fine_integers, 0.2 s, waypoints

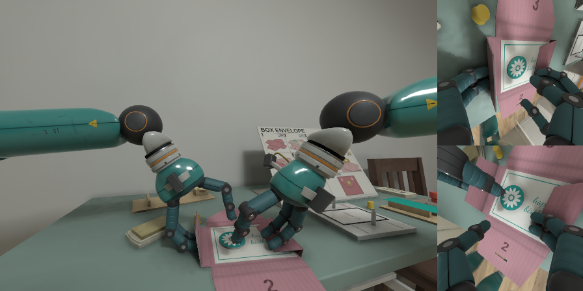R 454 -8 35, 11 55 -83, 65 -67 -35, 65, tips 0 -42 142, 12 41 143, -12 39 143. L 475 70 32, 15 -54 -83, 24 -80 56, 65, tips 0 41 141, 12 -41 141, -12 -41 141. Base. Head 9 0. Camera 185 14 190, 99 15 0, 15 -99 0
45407,-780,3459,-24555,-8727,-4074,6518,0,-4194,14216,1152,4120,14295,-1151,3947,14263,47459,6959,3244,25260,3638,970,6518,0,4141,14100,1151,-4082,14130,-1151,-4092,14139,0,0,0,1550,10

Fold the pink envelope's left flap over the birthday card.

45297,-749,2979,-24556,-8617,-3886,6857,0,-4201,14212,1152,4043,14353,-1152,4518,14456,47653,6379,3346,25192,3717,942,6345,0,4210,14096,1152,-3996,14151,-1152,-4050,14152,33,25,-7,1531,24
